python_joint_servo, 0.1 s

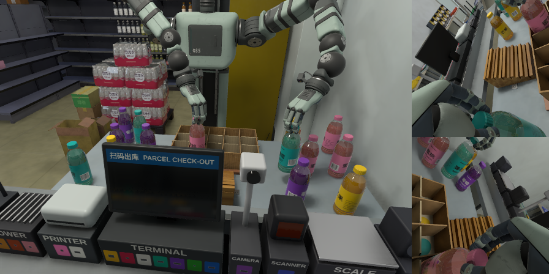R joints 125 7 42 109 19 11 -33, 491 23 132, 0 1 -100, 76 65 1, 19, tips 13 24 104, 18 53 106, 4 57 105, -10 49 102. L joints 133 43 8 89 -5 -30 -77, 555 317 153, 3 -3 -100, -66 75 -4, 20, tips 12 -24 104, 17 -54 105, 4 -58 106, -10 -52 102. Torso joints 622. Base. Camera 1198 130 468, -86 -10 -49, -12 99 0
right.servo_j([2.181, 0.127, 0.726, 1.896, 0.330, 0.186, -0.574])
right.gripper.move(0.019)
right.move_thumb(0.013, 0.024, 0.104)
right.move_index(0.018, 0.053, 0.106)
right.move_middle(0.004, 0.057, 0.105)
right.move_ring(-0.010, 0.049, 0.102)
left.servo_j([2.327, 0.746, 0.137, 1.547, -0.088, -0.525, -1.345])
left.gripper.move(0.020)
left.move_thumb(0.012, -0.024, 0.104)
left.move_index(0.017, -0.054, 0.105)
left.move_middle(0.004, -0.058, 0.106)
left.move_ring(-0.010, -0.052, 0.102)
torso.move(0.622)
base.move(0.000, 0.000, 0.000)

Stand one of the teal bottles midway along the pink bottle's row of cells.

right.servo_j([2.133, 0.109, 0.704, 1.878, 0.311, 0.221, -0.589])
right.gripper.move(0.004)
right.move_thumb(0.014, 0.038, 0.099)
right.move_index(0.017, 0.043, 0.103)
right.move_middle(0.004, 0.051, 0.103)
right.move_ring(-0.010, 0.050, 0.102)
left.servo_j([2.452, 0.746, 0.125, 1.666, -0.057, -0.472, -1.305])
left.gripper.move(0.004)
left.move_thumb(0.013, -0.039, 0.100)
left.move_index(0.017, -0.046, 0.102)
left.move_middle(0.003, -0.049, 0.103)
left.move_ring(-0.010, -0.050, 0.102)
